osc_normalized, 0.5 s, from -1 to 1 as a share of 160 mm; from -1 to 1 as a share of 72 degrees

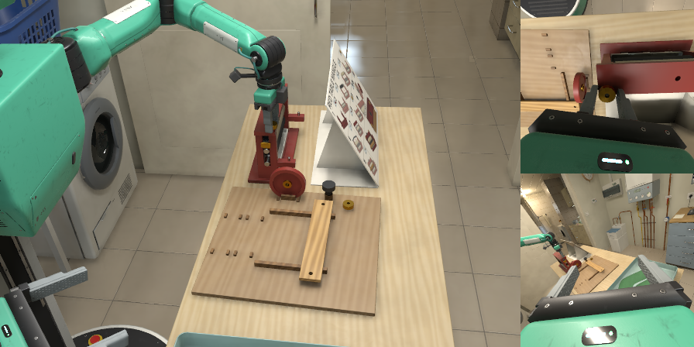R 430 -427 446, 69 71 -16, 70 -70 -11, 110. L 532 423 194, 0 0 -100, 23 97 0, 35. Base. Camera 737 -846 984, -15 79 -60, 99 14 -7

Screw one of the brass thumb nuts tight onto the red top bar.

[0.001, 0.002, 0.000, 0.000, 0.000, 0.000, -1.00, 0.000, 0.007, 0.000, -0.006, 0.000, 0.573, 0.27, 0.000, 0.000, 0.000]
